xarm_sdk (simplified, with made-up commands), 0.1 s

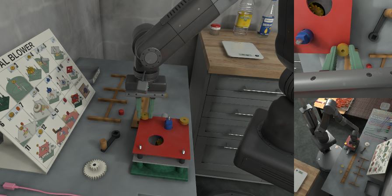R 438 222 105, 0 0 -100, 83 56 0, 24. Base. Camera 145 662 514, 46 -70 -55, -82 -57 3
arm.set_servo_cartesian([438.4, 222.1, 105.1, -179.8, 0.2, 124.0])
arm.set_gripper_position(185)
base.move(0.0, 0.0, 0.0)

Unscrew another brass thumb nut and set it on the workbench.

arm.set_servo_cartesian([438.0, 223.2, 106.3, -180.0, -0.3, 153.0])
arm.set_gripper_position(0)
base.move(-0.2, 0.0, 0.0)
